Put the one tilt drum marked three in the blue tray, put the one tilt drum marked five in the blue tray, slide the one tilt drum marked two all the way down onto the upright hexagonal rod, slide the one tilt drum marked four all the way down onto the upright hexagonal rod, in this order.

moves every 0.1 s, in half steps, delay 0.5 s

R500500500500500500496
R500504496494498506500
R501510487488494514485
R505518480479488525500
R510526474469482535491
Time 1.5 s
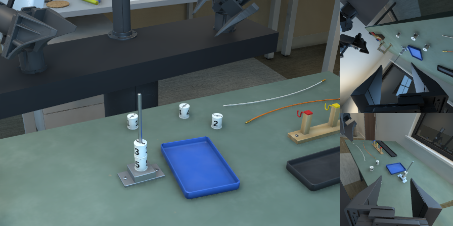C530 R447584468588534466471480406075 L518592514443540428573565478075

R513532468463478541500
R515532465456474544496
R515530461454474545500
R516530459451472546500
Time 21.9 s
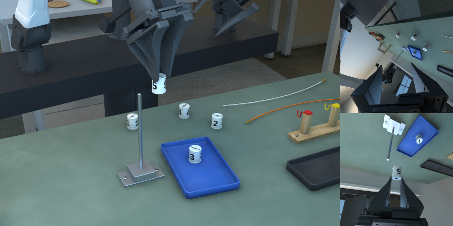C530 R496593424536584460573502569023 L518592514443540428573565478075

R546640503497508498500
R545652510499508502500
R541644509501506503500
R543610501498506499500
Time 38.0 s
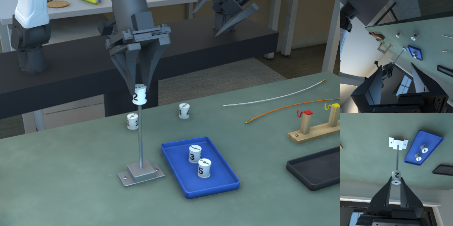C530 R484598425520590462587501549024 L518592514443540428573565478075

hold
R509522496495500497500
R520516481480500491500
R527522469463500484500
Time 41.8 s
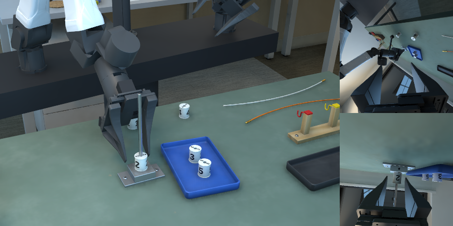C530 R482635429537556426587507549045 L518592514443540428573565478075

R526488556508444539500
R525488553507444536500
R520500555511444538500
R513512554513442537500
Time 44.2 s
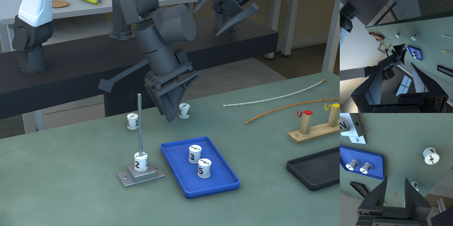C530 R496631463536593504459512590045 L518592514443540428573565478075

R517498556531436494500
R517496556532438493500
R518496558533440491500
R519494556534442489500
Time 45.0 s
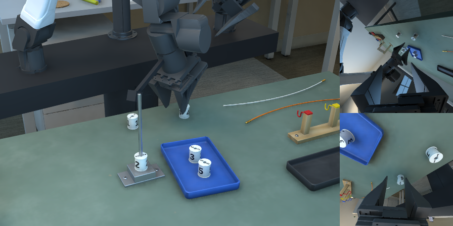C530 R501630472525590537419498559045 L518592514443540428573565478075

R509500528
hold
R506502517510490499500
hold
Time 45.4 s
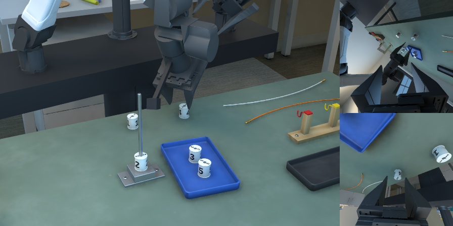C530 R504629476519584551408497539045 L518592514443540428573565478075

hold
hold
hold
R507504511
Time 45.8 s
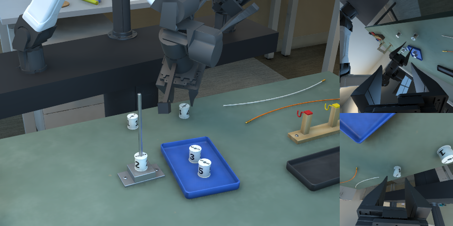C530 R505629479515580558404497530045 L518592514443540428573565478075

hold
hold
hold
hold
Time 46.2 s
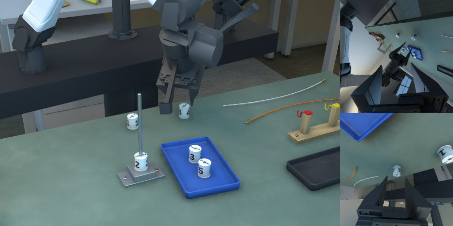C530 R505628479514579559404496528045 L518592514443540428573565478075

R510512515504500498500
R514522520502504497500
R514544531503504499500
R512566544503506502500
R506572550507504504500
R504566546507504504494
R503556536
R504540525505504503494
R504528518
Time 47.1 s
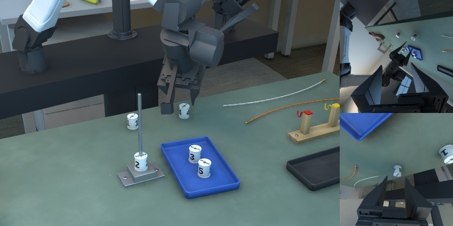C530 R506629480515580559404498528045 L518592514443540428573565478075

hold
hold
hold
R496518516
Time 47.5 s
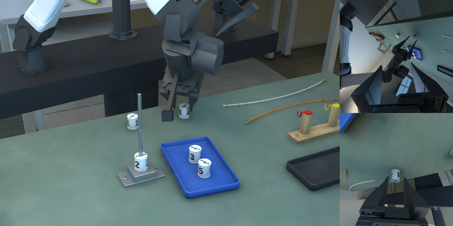C530 R506637485514579559404496528039 L518592514443540428573565478075

R495518518507500504466
hold
hold
hold
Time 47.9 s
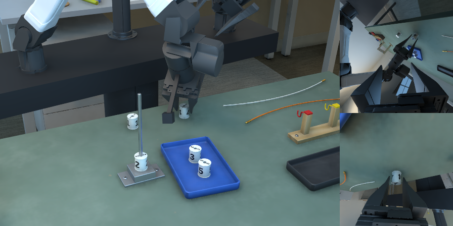C530 R507638486515580559404497529033 L518592514443540428573565478075

R494518515
hold
hold
R501482507502500501500
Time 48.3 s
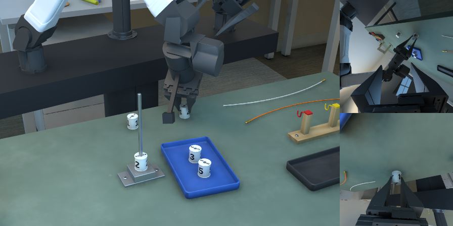C530 R507638486516579559404497529023 L518592514443540428573565478075

R505448496498504499500
R498424478495514502500
R491404458491526504500
R487398438486540504500
R480402422484552505500
R470406412484560507500
R464408413487562511500
R461408418490564513500
R461406423491564511500
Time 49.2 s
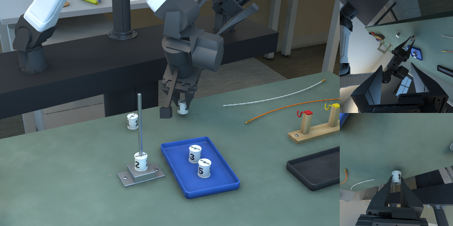C530 R506633485516580558406495533023 L518592514443540428573565478075

R463402424492564509500
R467400421492564507500
R465398420491566504500
R464402422491566504500
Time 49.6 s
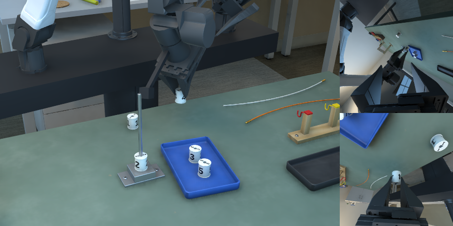C530 R503621474528583548416497555023 L518592514443540428573565478075

R463404424494566503500
R464408426495566502500
R465410425496566500500
R465414425495568497500
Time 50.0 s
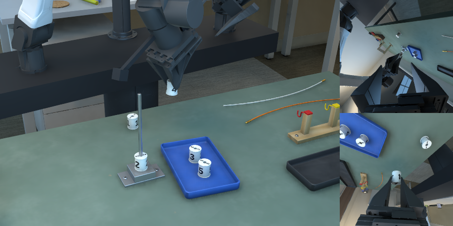C530 R499611464536585537434496575023 L518592514443540428573565478075

R469416420494566494500
R474418416492566491500
R477422418491560488500
R481430425491556488500
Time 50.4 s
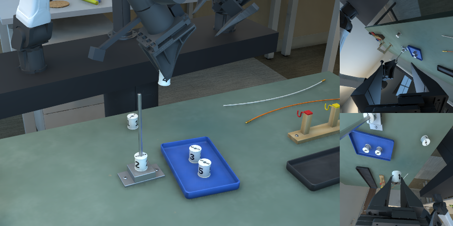C530 R495601453544586523457498590023 L518592514443540428573565478075

R485438434489548487500
R488444440491544488500
R487448438489546487500
R484450431490550485500
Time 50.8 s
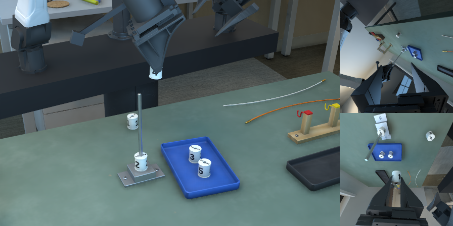C530 R491593443550586510483499598023 L518592514443540428573565478075

R478460430492552486500
R475474435493550489500
R479500444497540494500
R485526457501530498500
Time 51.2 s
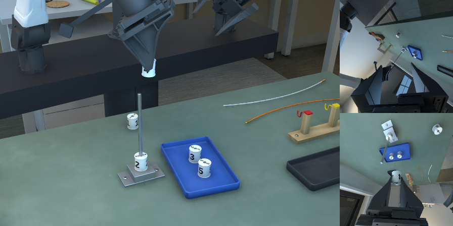C530 R489589436553585499503499600023 L518592514443540428573565478075

R491538472
R491542483
R494538487503508502500
hold
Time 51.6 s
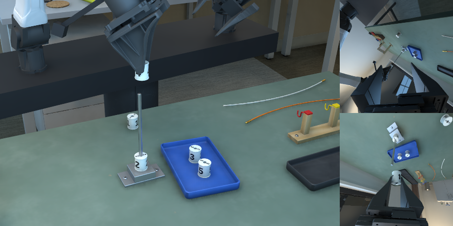C530 R486588428554584488523499597023 L518592514443540428573565478075

hold
hold
hold
hold
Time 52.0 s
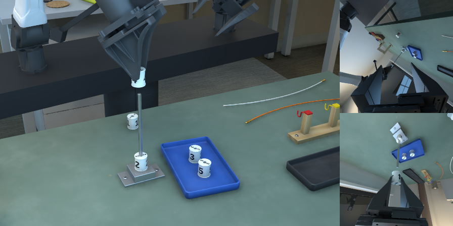C530 R484590425553583484530499595023 L518592514443540428573565478075

R495520493
hold
hold
hold
R495520493
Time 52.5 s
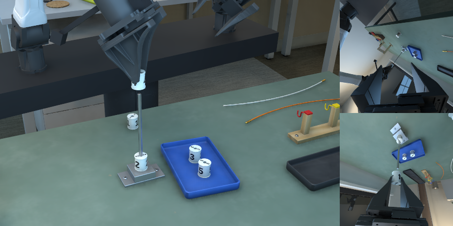C530 R485591425554583484530499595023 L518592514443540428573565478075

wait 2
R501518498504504500500
R507520504506500497500
R508532507506498497500
R507548504507494499500
R505554503508494502500
R506554501
R505552498506494501500
R502550501505496503500
R501544503507496504500
R497540505507496504500
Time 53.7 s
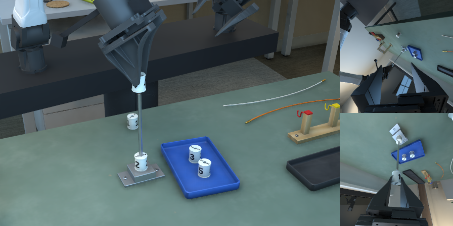C530 R485593426554583485530498595023 L518592514443540428573565478075

R496536507507496504500
R492534509509496505500
R492534509
R492532509
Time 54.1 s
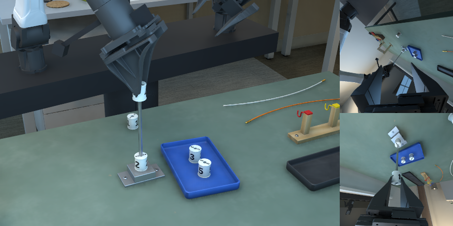C530 R485597426553584487529496596023 L518592514443540428573565478075

hold
hold
R507520499497502498500
R519516488485504489500
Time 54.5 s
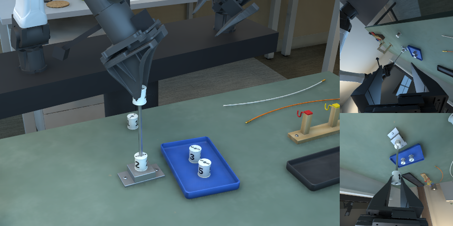C530 R485598426553584488529496596023 L518592514443540428573565478075

R525522480480506475500
R528522470474506457500
R531520465470504444500
R535522467467502433500
R531552474471500433500
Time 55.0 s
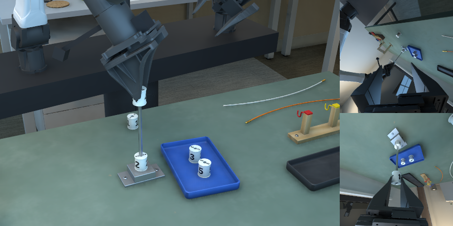C530 R485599426553584488529496596023 L518592514443540428573565478075

R526582483477500439500
R517590491483502449500
R507590499492502461500
R502590505499502477500
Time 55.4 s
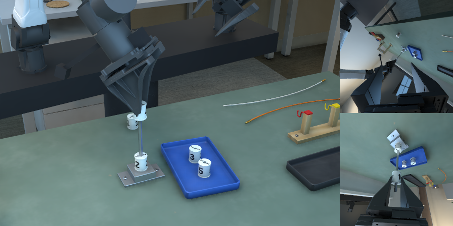C530 R485607425558579483531498595023 L518592514443540428573565478075

R496580511505502487500
R492562514
R492550514
R491544516511502501500
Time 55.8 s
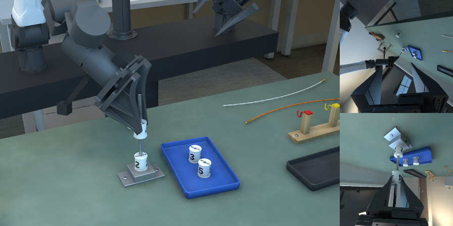C530 R486618425575561476531499595024 L518592514443540428573565478075

hold
hold
R496522507505500503510
R500504500500500500522
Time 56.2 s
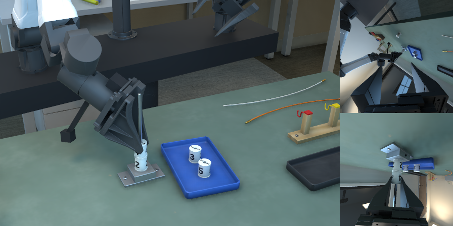C530 R486627425580553474532499595023 L518592515443540428573565478075

R501498498
R502490497
hold
hold
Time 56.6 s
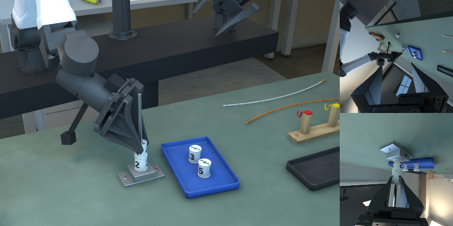C530 R487628425582552474531499595023 L518592515443540428573565478075

R488488509498496499500
R470482520498494499500
R450474531500494500500
R428466537
R426456525499498506500
R437452510499500511500
R450458511499500513500
R455466518503498515500
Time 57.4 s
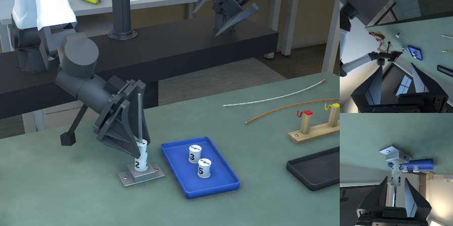C530 R486628426582552475530499595045 L518592514443540428573565478075

R457470519505498516500
R457468515505498516500
R456464509504500518500
R457460508502500517500
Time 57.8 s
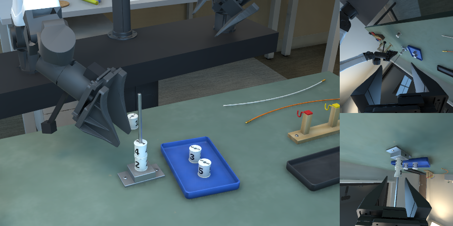C530 R476622427580553472532501595045 L518592514443540428573565478075

R454460508502500517500
R454462513502500517500
R451462514504500518500
R452462512504500518500
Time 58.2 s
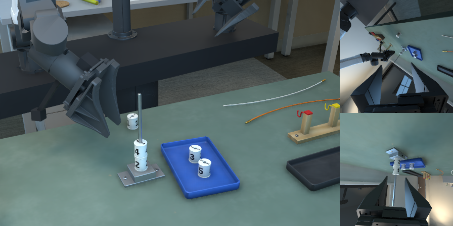C530 R472620431577558475531499595045 L518592514443540428573565478075

R456460509502500517500
R460460505498500515500
R469466503
R478474499496500507500
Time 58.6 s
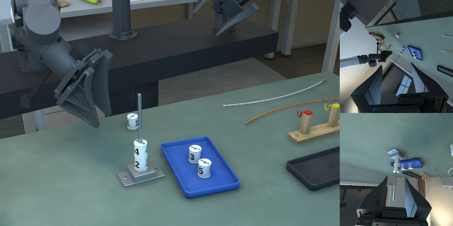C530 R467615432574563476531499595045 L518592514443540428573565478075

hold
R489484491
hold
hold
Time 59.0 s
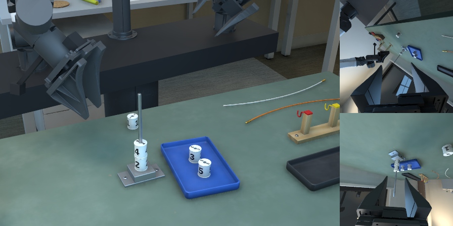C530 R462611434570568478531499595045 L518592514443540428573565478075

hold
hold
hold
hold
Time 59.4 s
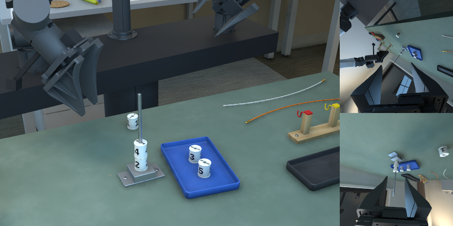C530 R461611435569569479530499595045 L518592514443540428573565478075

hold
hold
hold
hold
